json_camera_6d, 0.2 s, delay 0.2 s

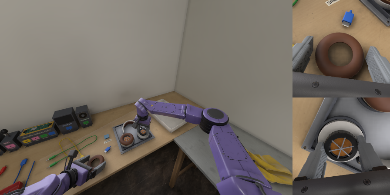R -20 227 660, 0 86 51, -95 -16 27, 54. L -266 334 507, 24 16 96, 95 17 -27, 94. Base. Camera 570, 0 -86 -51
{"right": {"position": [-0.020, 0.227, 0.660], "rotation": [-0.310, 0.485, -0.818, -0.951, -0.159, 0.266], "gripper": 0.054}, "left": {"position": [-0.266, 0.334, 0.507], "rotation": [0.202, -0.973, 0.111, 0.949, 0.166, -0.269], "gripper": 0.094}, "base": [0.000, 0.000, 0.000]}

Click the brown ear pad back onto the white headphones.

{"right": {"position": [-0.020, 0.227, 0.660], "rotation": [-0.982, 0.095, -0.161, -0.187, -0.502, 0.844], "gripper": 0.050}, "left": {"position": [-0.266, 0.339, 0.509], "rotation": [0.201, -0.973, 0.110, 0.949, 0.165, -0.269], "gripper": 0.070}, "base": [0.000, 0.000, 0.000]}
